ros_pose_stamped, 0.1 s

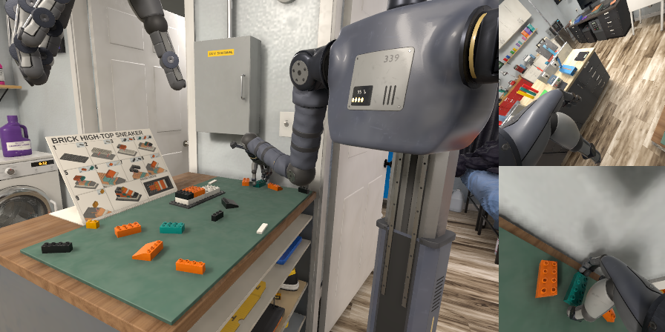R -81 -676 33, 0 0 -100, -92 -38 0, 71, tips 15 4 124, 24 90 125, 6 90 126, -10 41 66, -22 39 59. L 607 53 398, 0 0 -100, -100 0 0, 96, tips 15 12 123, 21 -106 124, 4 -106 125, -13 -107 122, -28 -104 102. Base. Camera 651 352 371, -54 -82 -21, -84 54 2
right_pose: {position: {x: -0.0806, y: -0.6762, z: 0.0330}, orientation: {x: -0.832, y: 0.555, z: 0.003, w: 0.000}}
right_gripper: {position: 0.0710}
right_thumb: {thumb_x: 0.0150, thumb_y: 0.0037, thumb_z: 0.1241}
right_index: {index_x: 0.0236, index_y: 0.0897, index_z: 0.1252}
right_middle: {middle_x: 0.0063, middle_y: 0.0898, middle_z: 0.1255}
right_ring: {ring_x: -0.0095, ring_y: 0.0406, ring_z: 0.0662}
right_little: {little_x: -0.0215, little_y: 0.0393, little_z: 0.0593}
left_pose: {position: {x: 0.6066, y: 0.0532, z: 0.3978}, orientation: {x: 0.707, y: -0.707, z: 0.000, w: 0.000}}
left_gripper: {position: 0.0960}
left_thumb: {thumb_x: 0.0151, thumb_y: 0.0120, thumb_z: 0.1231}
left_index: {index_x: 0.0211, index_y: -0.1057, index_z: 0.1242}
left_middle: {middle_x: 0.0040, middle_y: -0.1062, middle_z: 0.1253}
left_ring: {ring_x: -0.0125, ring_y: -0.1069, ring_z: 0.1215}
left_little: {little_x: -0.0281, little_y: -0.1044, little_z: 0.1022}
base: {forward: 0.0000, left: 0.0000, turn_left: 0.000}

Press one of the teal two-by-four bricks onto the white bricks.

right_pose: {position: {x: -0.0801, y: -0.6768, z: 0.0286}, orientation: {x: -0.832, y: 0.555, z: 0.003, w: 0.000}}
right_gripper: {position: 0.0598}
right_thumb: {thumb_x: 0.0150, thumb_y: 0.0097, thumb_z: 0.1241}
right_index: {index_x: 0.0236, index_y: 0.0843, index_z: 0.1251}
right_middle: {middle_x: 0.0063, middle_y: 0.0854, middle_z: 0.1255}
right_ring: {ring_x: -0.0095, ring_y: 0.0407, ring_z: 0.0663}
right_little: {little_x: -0.0212, little_y: 0.0391, little_z: 0.0588}
left_pose: {position: {x: 0.6065, y: 0.0534, z: 0.3978}, orientation: {x: 0.707, y: -0.707, z: 0.000, w: 0.000}}
base: {forward: -0.0002, left: 0.0000, turn_left: 0.000}
